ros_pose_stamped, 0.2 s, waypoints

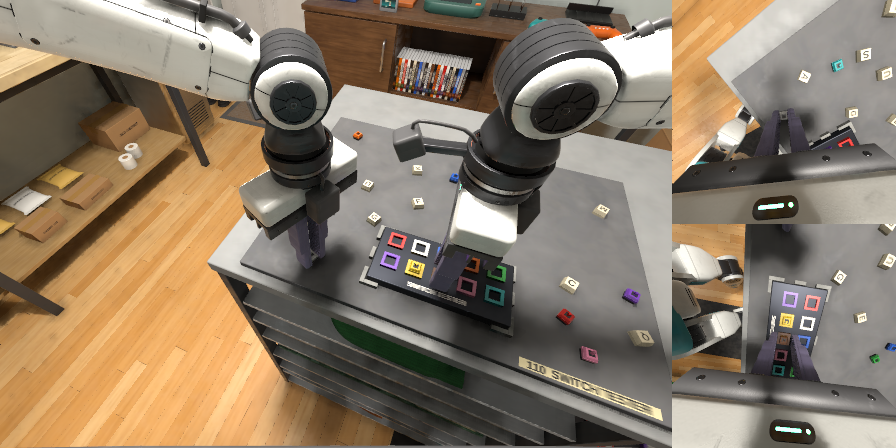R 349 -144 50, 0 0 -100, 93 -37 0, 26. L 389 37 31, 0 0 -100, 68 -73 0, 15. Base. Head 0 52. Camera 145 0 413, 62 0 -79, 0 -100 0
right_pose: {position: {x: 0.3491, y: -0.1444, z: 0.0504}, orientation: {x: -0.828, y: -0.560, z: -0.001, w: 0.002}}
right_gripper: {position: 0.0264}
left_pose: {position: {x: 0.3893, y: 0.0371, z: 0.0312}, orientation: {x: 0.930, y: 0.367, z: 0.002, w: 0.001}}
left_gripper: {position: 0.0150}
base: {forward: 0.0000, left: 0.0000, turn_left: 0.000}
head: {pan: 0.000, tilt: 0.906}

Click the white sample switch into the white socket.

right_pose: {position: {x: 0.3491, y: -0.1444, z: 0.0564}, orientation: {x: -0.828, y: -0.560, z: 0.000, w: 0.002}}
left_pose: {position: {x: 0.3894, y: 0.0371, z: 0.0309}, orientation: {x: 0.930, y: 0.366, z: 0.001, w: 0.001}}
left_gripper: {position: 0.0123}
